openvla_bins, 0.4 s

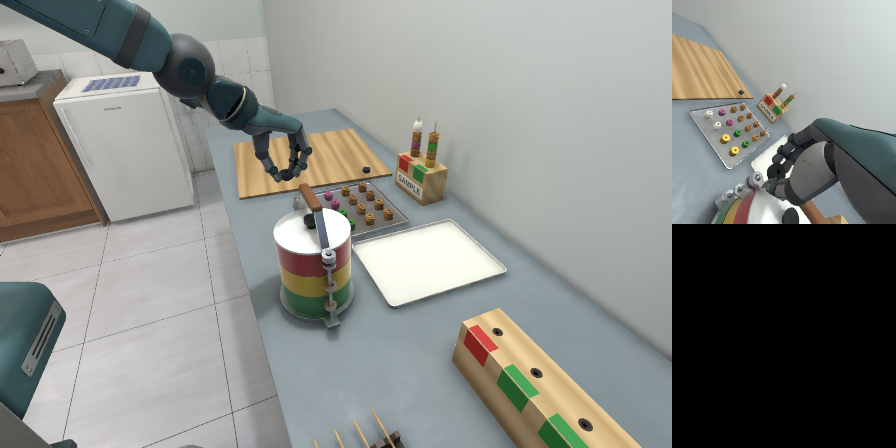R -88 -96 628, 11 77 62, 81 -44 40, 18, tips 15 27 124, 24 61 125, 6 60 125. Base. Camera 1382, -2 -81 -58

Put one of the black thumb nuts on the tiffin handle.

140 142 144 128 129 128 7 128 128 128 128 128 128 128 128 128 128 128 128
